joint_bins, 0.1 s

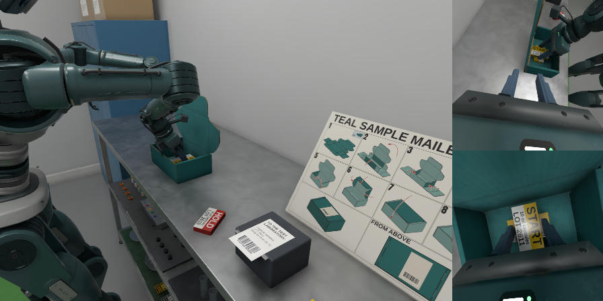R joints 88 12 -117 100 -127 66 -78, 466 -3 36, 45 2 -89, 3 -100 -1, 56. L joints 91 54 -101 83 140 -61 -77, 522 192 189, 2 -74 -67, -100 -3 0, 36. Torso joints 462. Base. Camera 78 -884 474, 51 76 -40, 83 -56 -1

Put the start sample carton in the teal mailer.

128 128 128 128 128 128 128 148 128 128 128 128 128 128 128 83 128 128 128 128
